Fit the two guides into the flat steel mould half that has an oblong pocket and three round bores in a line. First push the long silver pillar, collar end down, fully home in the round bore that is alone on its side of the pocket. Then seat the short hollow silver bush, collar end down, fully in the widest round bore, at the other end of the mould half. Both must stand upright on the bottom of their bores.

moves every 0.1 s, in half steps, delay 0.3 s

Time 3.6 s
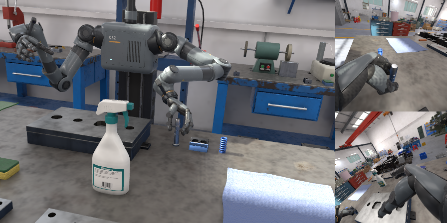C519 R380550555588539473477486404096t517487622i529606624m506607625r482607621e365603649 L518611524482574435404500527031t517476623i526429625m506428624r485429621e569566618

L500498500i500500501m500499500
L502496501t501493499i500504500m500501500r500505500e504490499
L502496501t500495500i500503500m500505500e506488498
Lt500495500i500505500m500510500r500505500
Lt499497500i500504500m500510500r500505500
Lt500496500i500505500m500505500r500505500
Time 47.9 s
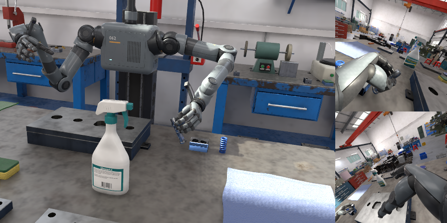C519 R380550555588539473477486404096t517487622i529606624m506607625r482607621e365603648 L518603523422544456458515589014t517465622i525435624m506434624r486435621e579555640

L523452508491486536500
L521452509491486534500
L515452508491486534500
L482462503493490527500e468570518
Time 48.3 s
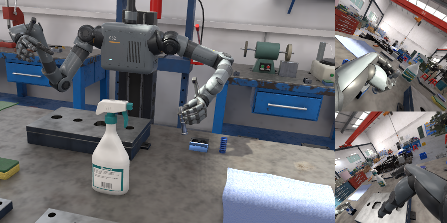C519 R380550555588539473477486404096t517487622i529606624m506607625r482607621e365603648 L523592524419520445445507583014t517465622i525435624m506434624r486435621e577565650

L437478497496496514500e452592499
L407492493t505476490e432608488
L391498491501500502500e414608483
L392500493e397602482
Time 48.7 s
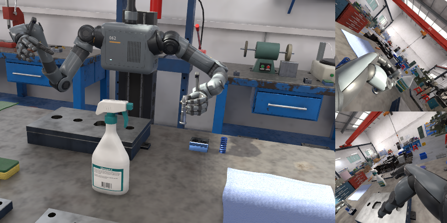C519 R380549555588539473477486404096t517487622i529606624m506607625r482607621e365603648 L521584524422503437437500578014t517465622i525435624m506434624r486435621e573575655

L396502494e387592482
L413502496500502500500e399568487
L437502497e421542491
L462502498e451524497
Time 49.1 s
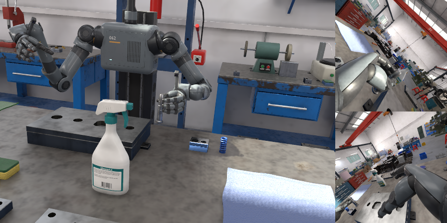C519 R380550555588539473477486404096t517487622i529606624m506607625r482607621e365603648 L496584522423501437437500577014t517465622i525435624m506435624r486435621e548604650

L485500500e479510498
hold
hold
hold
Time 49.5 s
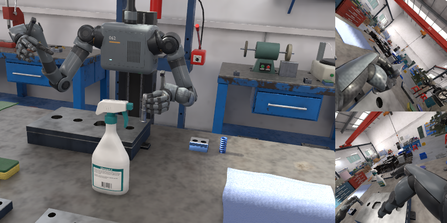C519 R380550555588539473477486404096t517487622i529606624m506607625r482607621e365603648 L486584521422501437437500578014t517465622i525435624m506435624r486435621e535610649

hold
L483498499e474510497
L465500495501500498500e448518492
L449502490505500495500e436520487
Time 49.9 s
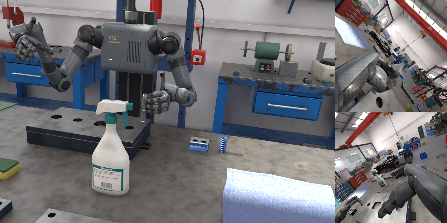C519 R380550555588539473477486404096t517487622i529606624m506607625r482607621e365603648 L487584521422501437437500578014t517465622i525435624m506435624r486435621e536610649

L443504489505500495500e435516485
L458510491503500497500
L478520496
L492524500
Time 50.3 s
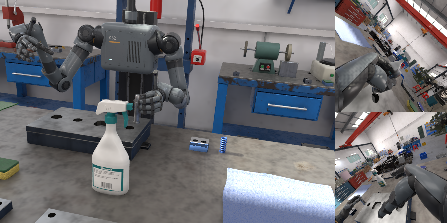C519 R380550555588539473477486404096t517487622i529606624m506607625r482607621e365603648 L477585519422505437437500578014t517465622i525435624m506435624r486435621e523614647

L498524501
L500524500
L501520502
L501510502
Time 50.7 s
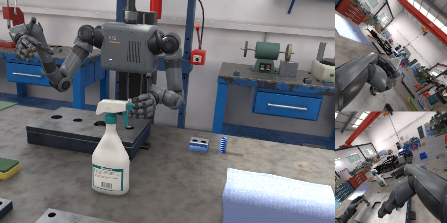C519 R380550555588539473477486404096t517487622i529606624m506607625r482607621e365603648 L474590518422506437437500578014t517465622i525435624m506435624r486435621e521615647

hold
L500500500
Lt506476489i499518493m500509496r499500501
hold
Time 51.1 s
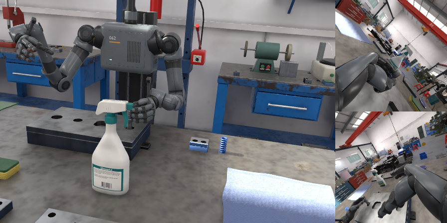C519 R380550555588539473477486404096t517487622i529606624m506607625r482607621e365603648 L474593519422506437437500578014t517465622i525435624m506435624r486435621e522614648

L501502502
L501508502t504476490m500507498r500506498
L500512500
L500512500t503482493i499513495m500506498r500504499
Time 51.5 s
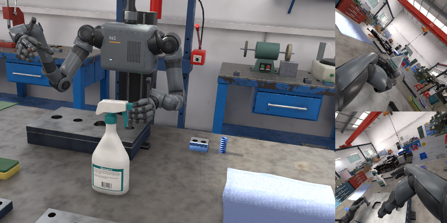C519 R380550555588539473477486404096t517487622i529606624m506607625r482607621e365603648 L474593518422506437437500578013t518465622i525435624m506435623r486435622e522614648

Lt501493498i500504499m500502499r500500501
Lt500500499i500499500m500499500r500498501
Lt500501500i500499500m500499500r500497500
Lt500501500i500498500m500498500r500497500
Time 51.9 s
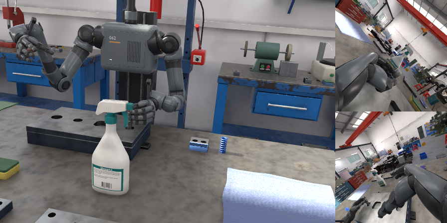C519 R380549555588539473477486404096t517487622i529606624m506607625r482607621e365603648 L474595519422505437437500578014t518466622i525435624m506435624r486436621e523614648

L500504500502500499500t500501500i500498500m500497500r500496500
L500500500t500506500i500496500m500495500r499494500
Lt499509501i500496500m500497500
Lt499509501i500498500r500498499
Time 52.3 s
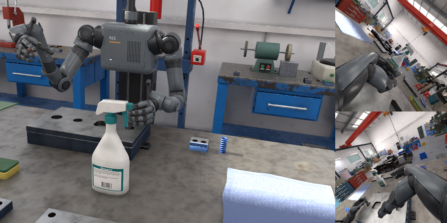C519 R380550555588539473477486404096t517487622i529606624m506607625r482607621e365603648 L474596519422506437437500578019t518468622i525433624m506433624r486433622e523614648

Lt499505501
Lt499501501m500500501
hold
hold
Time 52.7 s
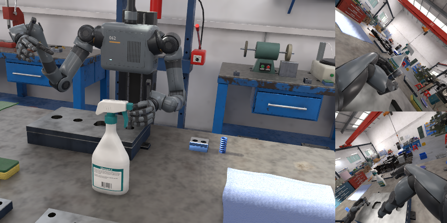C519 R380550555588539473477486404096t517487622i529606624m506607625r482607621e365603648 L474596519422506437437499578032t517478624i526430624m506429625r485429621e522614648

Li500499501
hold
R498498501 L502500501t500502500i500498501m500497500r500498500
R488494503 L513494509t500507500i501494500m500493500r499493500
R474488505 L524486518501500498500m500493500
R457480510 L534470524507504490500e520496513
R442472515 L540458516513506482500e524494495
R434470515 L539446485518508474500e537486448
